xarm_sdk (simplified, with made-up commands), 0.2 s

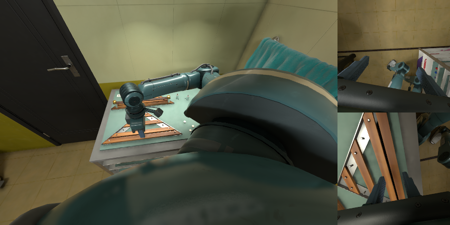R 348 -203 65, 0 0 -100, -73 68 0, 40. L 302 435 237, 1 0 -100, 52 -85 0, 110. Base. Head -51 48. Camera 79 -61 503, 42 -52 -75, -78 -63 0
right.set_servo_cartesian([347.9, -203.2, 65.4, -179.9, 0.3, -132.7])
right.set_gripper_position(307)
left.set_servo_cartesian([302.2, 435.4, 237.3, 179.8, -0.5, 31.3])
left.set_gripper_position(850)
base.move(0.0, 0.0, 0.0)
head.move(-51.0, 48.3)

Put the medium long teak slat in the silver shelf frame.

right.set_servo_cartesian([352.2, -237.1, 93.4, -179.9, 0.3, -132.7])
right.set_gripper_position(489)
left.set_servo_cartesian([302.0, 435.3, 237.5, 179.8, -0.6, 31.3])
base.move(0.1, -0.1, 0.0)
